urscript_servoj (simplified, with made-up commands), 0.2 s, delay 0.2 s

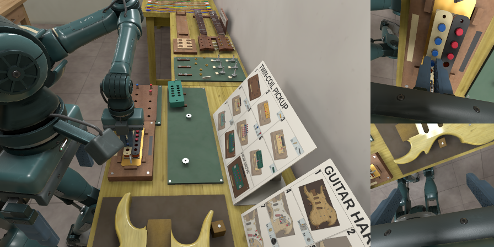R joints 146 48 -112 105 -50 102 -126, 364 -220 1163, 0 0 -100, 0 -100 0, 110. L joints 112 35 -112 126 -81 72 5, 337 105 915, 1 0 -100, 99 14 1, 7. Torso joints 343. Base. Camera 525 -385 1471, -2 73 -68, 100 7 5
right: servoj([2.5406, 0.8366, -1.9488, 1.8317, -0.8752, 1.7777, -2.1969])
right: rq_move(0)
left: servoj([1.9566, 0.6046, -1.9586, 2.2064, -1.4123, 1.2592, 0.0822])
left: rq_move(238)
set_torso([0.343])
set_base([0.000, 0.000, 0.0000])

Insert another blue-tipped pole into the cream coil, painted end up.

left: servoj([1.9533, 0.6026, -1.9598, 2.2029, -1.4070, 1.2614, 0.0788])
left: rq_move(213)
set_base([0.000, 0.000, 0.0001])
